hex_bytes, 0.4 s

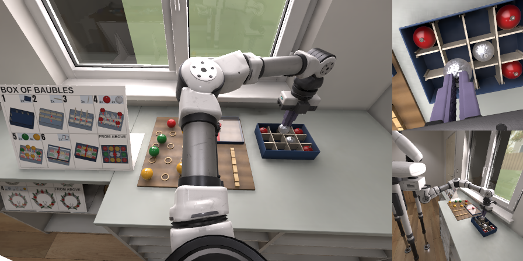R 335 434 474, -1 100 0, 100 1 -4, 6. Base. Head 16 45. Camera 559, 0 71 71, 100 0 0

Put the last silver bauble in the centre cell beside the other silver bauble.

801805870800800800F03800800800800800
